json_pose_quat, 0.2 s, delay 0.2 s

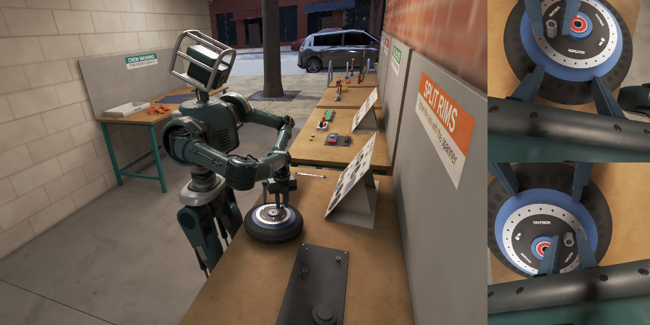R 368 -73 96, 0 1 -100, 86 52 0, 23. L 318 -18 72, 16 -71 -69, -98 -22 0, 70. Base. Camera 630 -1032 749, -36 83 -41, 93 37 -8
{"right": {"position": [0.368, -0.073, 0.096], "rotation": [0.003, -0.491, -0.871, -0.003], "gripper": 0.023}, "left": {"position": [0.318, -0.018, 0.072], "rotation": [0.246, 0.718, -0.574, 0.307], "gripper": 0.070}, "base": [0.000, 0.000, 0.000]}

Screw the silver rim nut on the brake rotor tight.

{"right": {"position": [0.369, -0.073, 0.095], "rotation": [0.001, -0.131, -0.991, -0.001], "gripper": 0.019}, "left": {"position": [0.319, -0.016, 0.065], "rotation": [0.240, 0.723, -0.575, 0.300]}}
